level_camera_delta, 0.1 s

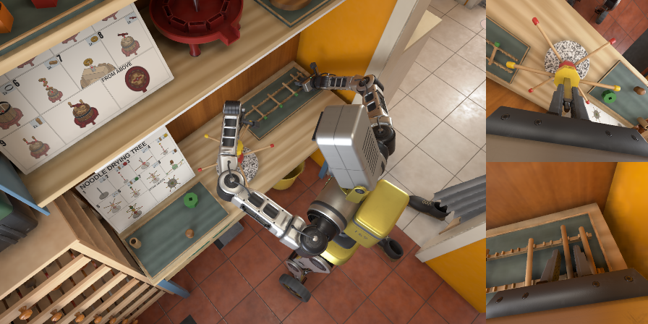R 269 1443 1182, -51 64 57, 75 0 66, 26. L -56 1211 701, 0 100 0, -43 0 -90, 14. Base. Camera 1471, -2 90 44, 100 2 0

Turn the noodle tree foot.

R501500500500500500500 L501503500500500501486 B500500500
